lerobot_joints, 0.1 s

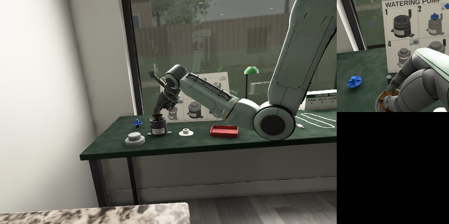R joints -6 7 113 -32 -78 89, 667 -32 902, 61 17 -77, 26 -97 -1, 1, tips 19 40 148, 22 68 150, 8 53 80, -13 49 72. Torso joints 615. Base. Camera 83 564 1104, 63 -73 -25, -77 -63 -9
{"j1.pos": -6.2, "j2.pos": 7.0, "j3.pos": 113.0, "j4.pos": -31.5, "j5.pos": -78.1, "j6.pos": 89.5, "grip.pos": 1, "thumb_x.pos": 19.3, "thumb_y.pos": 40.3, "thumb_z.pos": 148.3, "index_x.pos": 22.2, "index_y.pos": 67.9, "index_z.pos": 150.2, "middle_x.pos": 8.0, "middle_y.pos": 52.5, "middle_z.pos": 80.4, "ring_x.pos": -13.5, "ring_y.pos": 49.2, "ring_z.pos": 71.7, "t1.pos": 614.6, "forward.pos": 0.0, "left.pos": 0.0, "turn_left.pos": 0.0}

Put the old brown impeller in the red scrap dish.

{"j1.pos": -3.6, "j2.pos": 6.0, "j3.pos": 120.3, "j4.pos": -27.1, "j5.pos": -81.3, "j6.pos": 82.2, "grip.pos": 0, "thumb_x.pos": 20.3, "thumb_y.pos": 50.2, "thumb_z.pos": 145.6, "index_x.pos": 23.5, "index_y.pos": 58.7, "index_z.pos": 147.3, "middle_x.pos": 8.0, "middle_y.pos": 52.5, "middle_z.pos": 77.4, "ring_x.pos": -13.5, "ring_y.pos": 50.2, "ring_z.pos": 68.7, "t1.pos": 614.6, "forward.pos": -0.2, "left.pos": 0.0, "turn_left.pos": 0.0}
